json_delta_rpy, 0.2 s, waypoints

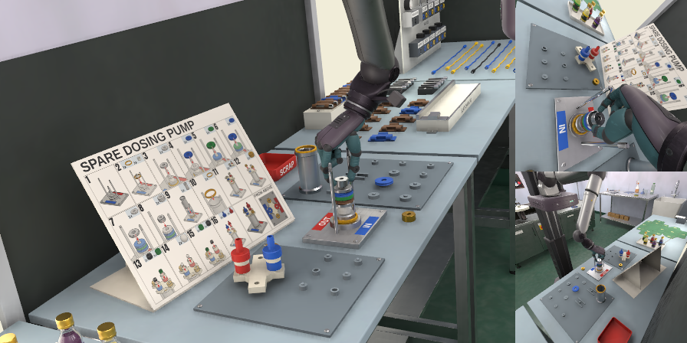R 487 7 915, 4 -2 -100, 63 78 1, 17, tips 13 23 124, 16 65 124, 6 45 63, -11 42 56, -22 42 51. Base. Camera -12 1119 1369, 50 -80 -32, -86 -49 -13

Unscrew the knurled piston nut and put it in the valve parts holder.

{"arm": {"position": {"x": 0.0, "y": -0.4, "z": -0.2}, "rotation": {"roll": -5.3, "pitch": -5.7, "yaw": -28.5}, "grip": 0.19, "thumb": {"thumb_x": 0.4, "thumb_y": -1.1, "thumb_z": 0.0}, "index": {"index_x": 0.1, "index_y": -0.3, "index_z": -0.1}, "middle": {"middle_x": 0.0, "middle_y": 0.1, "middle_z": 0.0}, "ring": {"ring_x": 0.3, "ring_y": -0.3, "ring_z": 0.2}, "little": {"little_x": 0.6, "little_y": -0.4, "little_z": 0.4}}, "base": {"forward": 0.0, "left": -0.1, "turn_left": 0.0}}
